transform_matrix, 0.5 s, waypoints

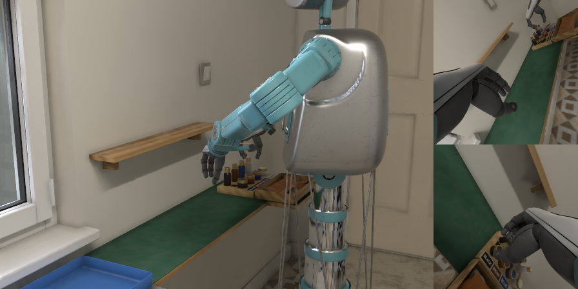R 309 -293 197, -2 -26 -97, 100 -9 0, 37, tips 15 21 125, 21 73 125, 4 73 125. L 344 199 243, 15 -21 -97, -56 79 -26, 26, tips 15 -27 124, 21 -67 125, 4 -68 125. Base. Camera -33 1699 678, 23 -95 -21, -97 -23 -1
right matrix: 0.084 0.996 -0.022 0.309 0.962 -0.087 -0.260 -0.293 -0.260 0.001 -0.965 0.197; gripper: 0.037; thumb: 0.015 0.021 0.125; index: 0.021 0.073 0.125; middle: 0.004 0.073 0.125
left matrix: -0.813 -0.562 0.151 0.344 -0.582 0.786 -0.208 0.199 -0.002 -0.257 -0.966 0.243; gripper: 0.026; thumb: 0.015 -0.027 0.124; index: 0.021 -0.067 0.125; middle: 0.004 -0.068 0.125
base: 0.000 0.000 0.000

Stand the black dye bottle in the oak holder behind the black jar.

done
